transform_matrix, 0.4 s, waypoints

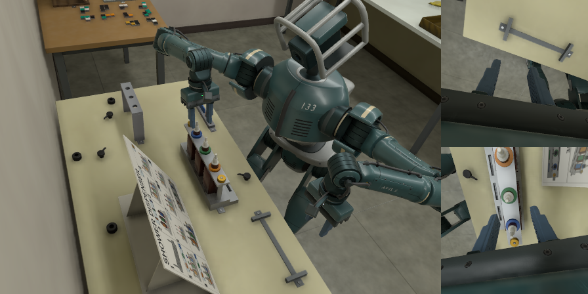R 347 -180 251, 4 14 -99, 95 -31 0, 49. L 400 290 231, 0 -1 -100, -30 -95 0, 44. Base. Camera 1009 407 995, -58 -43 -69, -67 74 9
right matrix: 0.303 0.952 0.040 0.347 0.942 -0.306 0.139 -0.180 0.144 -0.005 -0.990 0.251; gripper: 0.049
left matrix: 0.955 -0.298 0.002 0.400 -0.298 -0.955 -0.005 0.290 0.003 0.005 -1.000 0.231; gripper: 0.044
base: 0.000 0.000 0.000

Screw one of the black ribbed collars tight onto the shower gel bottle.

right matrix: 0.337 0.941 0.031 0.391 0.936 -0.338 0.101 -0.305 0.106 -0.005 -0.994 0.215
left matrix: 0.955 -0.298 0.001 0.400 -0.298 -0.955 -0.005 0.291 0.003 0.005 -1.000 0.231
